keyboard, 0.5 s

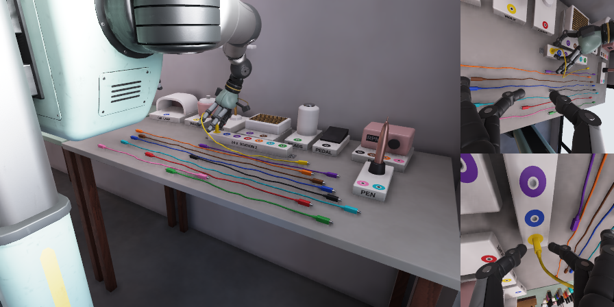R -50 340 1088, -38 92 6, -49 -14 -86, 35, tips 0 -27 145, 23 99 132, 0 26 146, -23 99 132. L -276 194 1056, 56 83 2, 73 -48 -48, 40, tips 0 30 145, 23 -102 129, 0 -28 146, -23 -103 129. Base. Camera 1180, 0 39 92, 100 1 0

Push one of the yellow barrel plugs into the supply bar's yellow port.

R> r1 z5 thumb 0 5 -1 middle 0 -5 0 ring 0 2 -3
